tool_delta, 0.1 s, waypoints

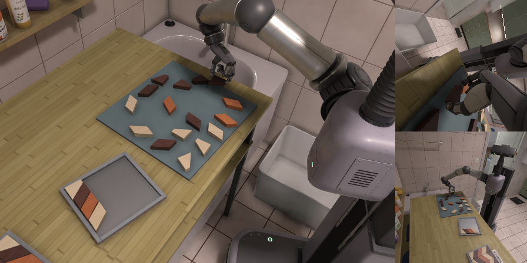R 137 768 919, -17 95 -26, 85 0 -53, 26, tips 13 12 105, 13 64 105, 6 36 59, -9 34 53. Base. Camera 1618, 6 75 66, 100 -8 0

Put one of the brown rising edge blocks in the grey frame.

R403505515510500532486t501513498i501487497m500500496r500500497 B500500500
